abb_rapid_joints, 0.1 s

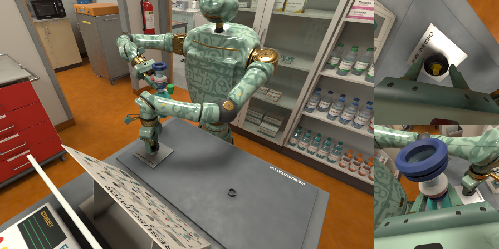R joints 99 61 -86 123 -64 51 -58, 409 -78 263, -3 86 -50, 100 4 0, 45. L joints 78 3 -67 65 103 -122 -146, 559 9 64, 0 -1 -100, -89 -45 0, 65. Torso joints 288. Base. Camera 925 489 625, -62 -49 -61, -63 77 2
T_ROB_R: MoveAbsJ [99.4,60.7,-85.6,123.3,-63.7,51.3,-58.2], vmax, fine, tool0;
T_ROB_R: g_MoveTo 45.5;
T_ROB_L: MoveAbsJ [77.5,3.1,-67.0,65.3,103.1,-122.2,-145.7], vmax, fine, tool0;
T_ROB_L: g_MoveTo 64.9;
Set_torso [288.0];
Set_base [0.0,0.0,0.0];

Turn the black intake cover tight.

T_ROB_R: MoveAbsJ [99.4,60.7,-85.5,123.3,-63.6,51.3,-58.2], vmax, fine, tool0;
T_ROB_R: g_MoveTo 38.9;
T_ROB_L: MoveAbsJ [77.7,2.8,-67.3,65.0,103.1,-122.5,-145.4], vmax, fine, tool0;
T_ROB_L: g_MoveTo 24.9;
Set_base [0.0,0.1,0.0];
